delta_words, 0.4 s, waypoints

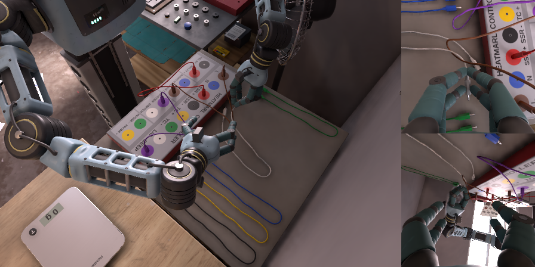R 7 581 338, 30 50 81, -95 15 25, 84, tips 19 -51 131, 19 50 131, -19 50 131, -19 -50 131. L 93 685 502, -34 91 -24, -68 -6 73, 0, tips 19 3 132, 19 -7 132, -19 -11 130, -19 11 131. Base. Camera 751, -3 87 49, 100 4 0

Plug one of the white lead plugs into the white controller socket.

R right 54 down 15 away 57 cw 2 open 1t500500500i500500500m500500500r500500500 L right 11 up 62 near 3 tipnear 22 ccw 24 tipleft 2t500495497i500508496m500502499r500495498 B500500500
